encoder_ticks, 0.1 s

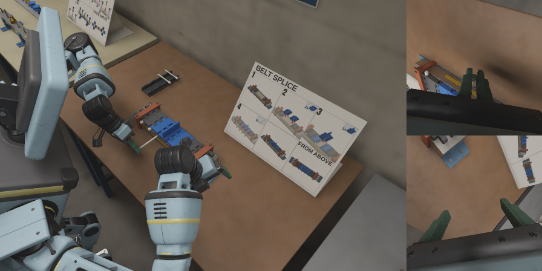R joints 118 58 -62 118 -106 100 -26, 532 -294 1040, 49 -4 -87, 86 -16 49, 100. L joints 133 30 -94 133 -106 70 -54, 403 16 942, 34 -34 -88, -23 88 -42, 9. Torso joints 356. Base. Camera 292 -673 1789, 32 56 -76, 87 -49 0
3394,2704,1345,3386,847,3183,1752,100,3565,2386,977,3564,841,2845,1439,9,356,0,0,2048

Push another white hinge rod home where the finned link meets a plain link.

3394,2704,1345,3386,847,3183,1752,100,3559,2391,972,3563,834,2842,1434,0,356,0,0,2048
